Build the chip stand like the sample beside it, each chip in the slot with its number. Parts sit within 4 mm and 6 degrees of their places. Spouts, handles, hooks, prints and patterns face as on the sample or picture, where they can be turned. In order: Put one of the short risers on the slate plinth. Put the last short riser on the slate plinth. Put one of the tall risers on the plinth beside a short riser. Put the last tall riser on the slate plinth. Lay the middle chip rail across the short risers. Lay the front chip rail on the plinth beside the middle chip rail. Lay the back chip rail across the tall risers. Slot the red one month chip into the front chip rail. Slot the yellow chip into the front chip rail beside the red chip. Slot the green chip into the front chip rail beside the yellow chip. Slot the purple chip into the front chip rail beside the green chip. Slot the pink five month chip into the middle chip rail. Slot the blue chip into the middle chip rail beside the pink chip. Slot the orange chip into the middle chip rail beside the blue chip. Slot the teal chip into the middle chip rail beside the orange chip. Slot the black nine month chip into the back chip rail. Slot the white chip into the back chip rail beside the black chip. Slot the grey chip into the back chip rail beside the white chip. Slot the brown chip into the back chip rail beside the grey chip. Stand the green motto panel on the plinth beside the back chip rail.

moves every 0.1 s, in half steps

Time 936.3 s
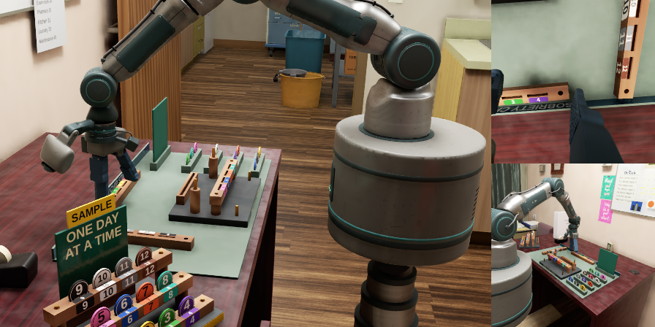C520 R426644570500600499450499413090e501521584

R496504501500508503500
hold
hold
hold
hold
R501502502
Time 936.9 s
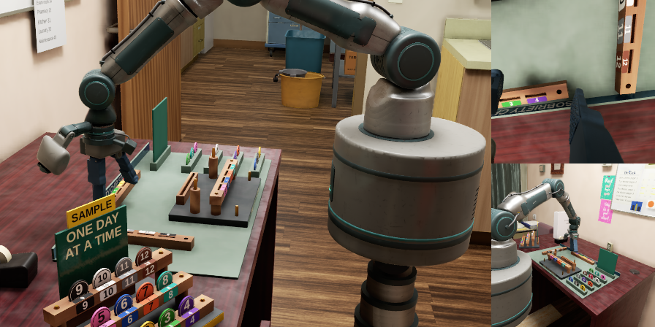C520 R425645570499600499447498415090e501522584

R504508502
R504516502
R504520502502498499500
R503522503
R505520506
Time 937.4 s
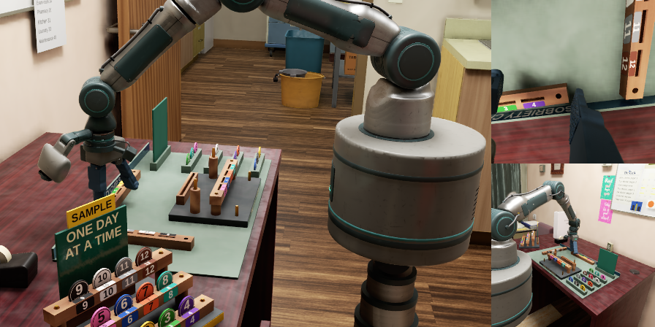C520 R425650571500600499448499414090e499525584

R512510511
R521502516
R524498519
R524498519
R522498518
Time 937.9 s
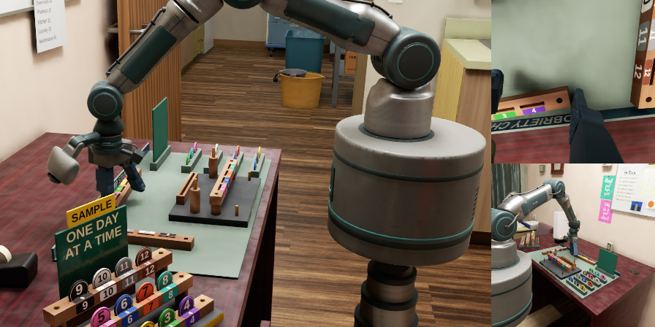C520 R429652574499600499448499414090e500523585

R525498518
R524496519
R524496519
R522498518
R521498516
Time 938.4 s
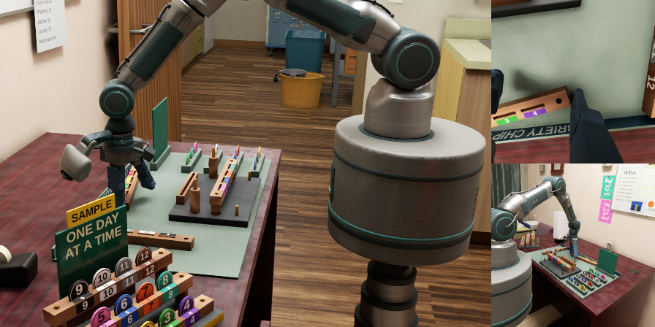C520 R435652579499600499448499414090e502518588

R519496513
R516496510
hold
hold
R501498502
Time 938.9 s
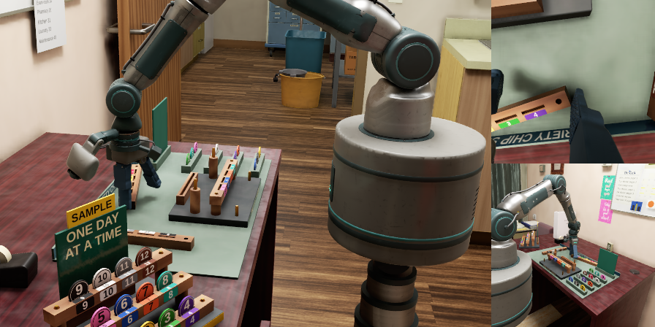C520 R437652580499600499448499414090e502517589

hold
hold
R502496499
R500494497
R500482497
R500468500
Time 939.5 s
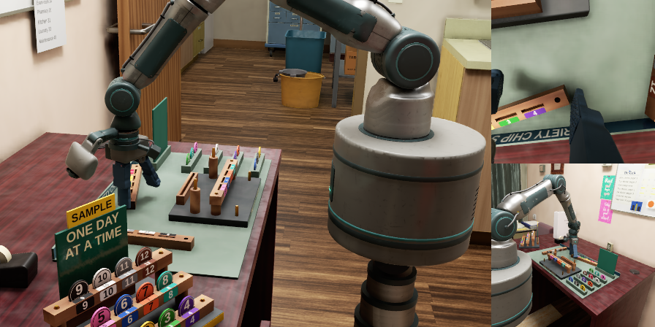C520 R437650580499600499448499415090e503516588

R503446503
R505434509500498500460
R504440512500484500460
R504458515499468498460
R507470518499452498460
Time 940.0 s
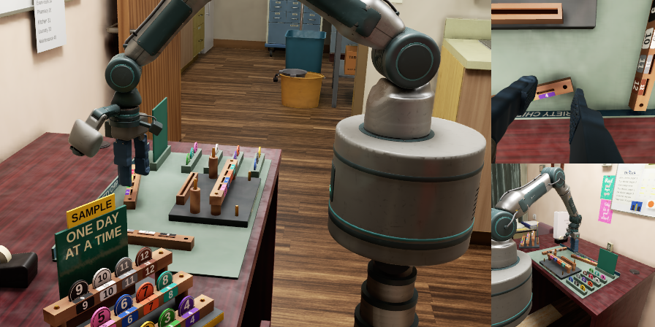C520 R437638582500600499461499408050e507508590

R505472522500442500483
R507474525500436500500
R507480525502434499500
R507486528502434499500
R507488528500434500500
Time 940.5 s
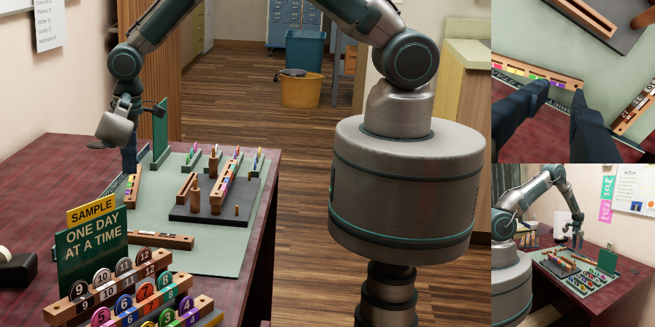C520 R438633588501600499517499401036e509505593

R507492528500436500500
R509494526500436500500
R509500526502434499500
R506502526502434499500
R506508523500434500500
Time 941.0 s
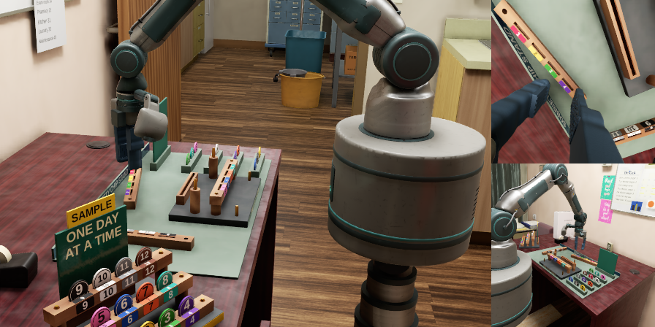C520 R440633595502600500568499427036e509504597

R506512523500436500500
R508516522501436502500
R505518519501434502500
R505522516500434500500
R503526513500436500500
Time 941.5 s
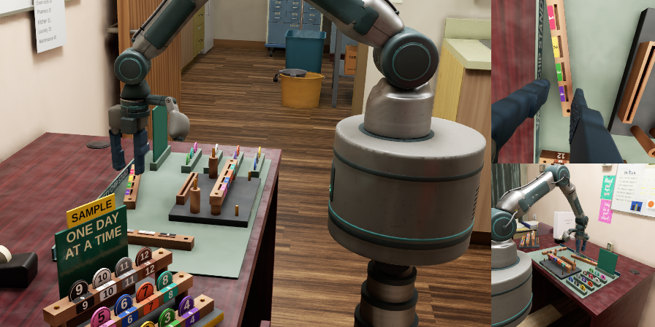C520 R441639600501600500597499476036e508506599

R503528510500440500500
R504528505501448502500
R503524503501466502500
R503520503500484500500
R503512503500494500500
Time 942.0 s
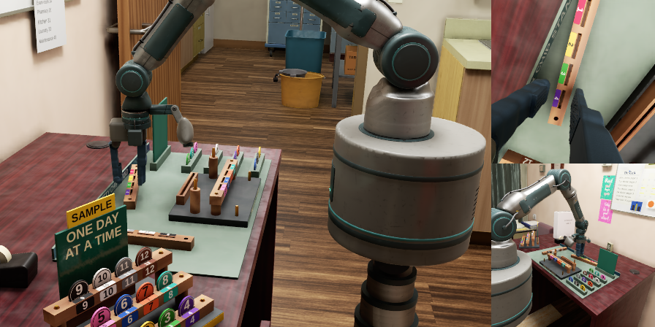C520 R441646601501600501600499509036e505510600

hold
hold
hold
hold
R503504500
R500512500
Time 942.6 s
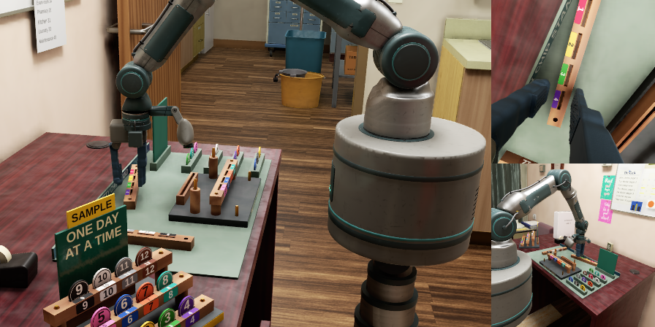C520 R441646601501600501600499509036e505511600

R500526500
R497532500498500501500
R500530500
R500518500
hold
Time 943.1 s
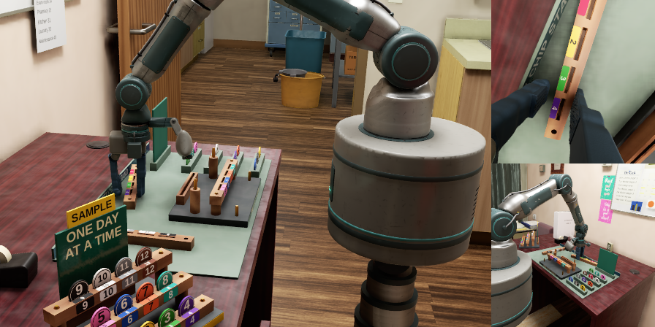C520 R440653600501600500600499509036e502516600

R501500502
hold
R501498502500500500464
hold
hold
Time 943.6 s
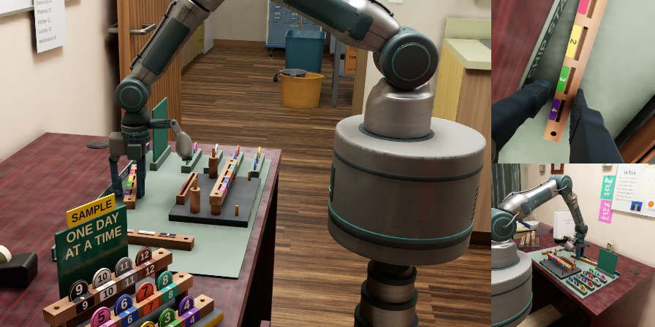C520 R440654600501600500600499509027e502516600

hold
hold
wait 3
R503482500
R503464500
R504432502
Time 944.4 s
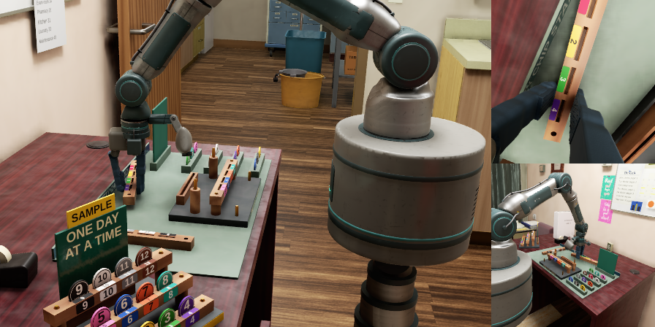C520 R440650600500600500600500509026e503514600

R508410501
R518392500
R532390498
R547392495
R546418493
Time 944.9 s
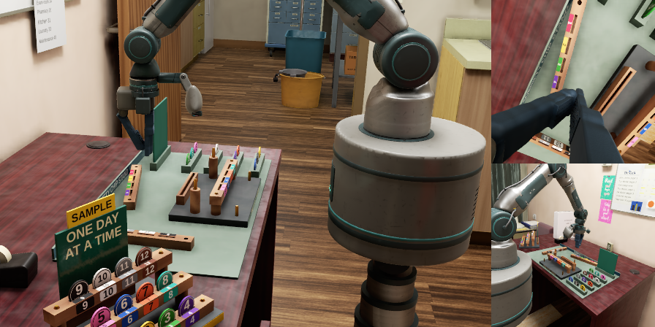C520 R447623599500600500600500509000e516496600

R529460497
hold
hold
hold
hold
